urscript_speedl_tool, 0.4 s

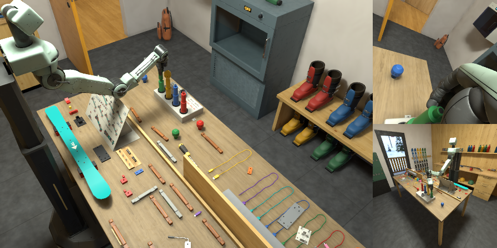R -176 1249 1748, 0 100 0, -3 0 100, 22, tips 19 35 148, 31 76 150, 8 75 150, -14 51 67. Base. Camera 2298, 0 71 71, 100 0 0

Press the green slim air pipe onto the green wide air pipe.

speedl(in_tool([-0.003, 0.005, 0.013, 0.00, 0.00, 0.00]), a=5)
rq_move(244)
set_thumb([0.011, 0.067, -0.034])
set_index([-0.007, -0.036, -0.014])
set_middle([-0.001, -0.032, -0.018])
set_ring([0.003, 0.001, 0.002])
set_base([0.000, 0.000, 0.000])
